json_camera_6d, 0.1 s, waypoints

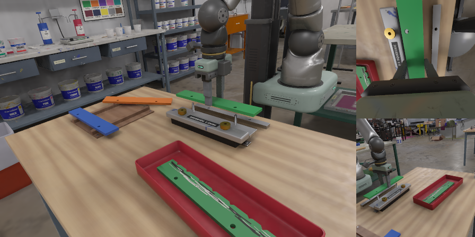R 107 -59 669, 8 89 44, 70 -37 61, 45. Base. Camera 341, -9 -89 -44
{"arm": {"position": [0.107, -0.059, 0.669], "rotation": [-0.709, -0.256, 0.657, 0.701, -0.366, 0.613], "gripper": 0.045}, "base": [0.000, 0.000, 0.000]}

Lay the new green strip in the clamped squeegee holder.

{"arm": {"position": [0.110, -0.051, 0.675], "rotation": [-0.709, -0.252, 0.659, 0.699, -0.374, 0.609], "gripper": 0.035}, "base": [0.000, 0.000, 0.000]}
